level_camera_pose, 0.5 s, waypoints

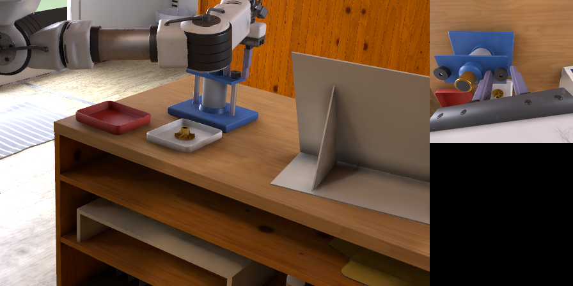R 84 477 1629, -1 100 0, 92 1 -39, 35. Base. Camera 608, 3 38 93, 100 -7 0
R521619657499600500592501461035 B500500500

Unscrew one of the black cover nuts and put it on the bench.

R521619657499600500539500408035
